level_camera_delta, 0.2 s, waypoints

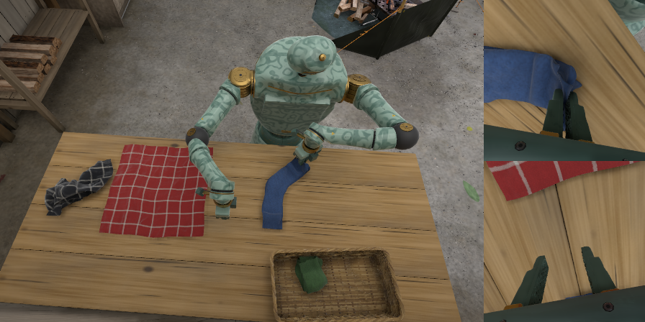R -54 1020 336, 0 100 0, 6 0 100, 44. L 279 1063 574, -5 100 -3, 86 6 50, 5. Base. Camera 1900, 1 88 48, 100 -1 0

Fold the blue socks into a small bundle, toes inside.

L490490495500497499499 B500500500
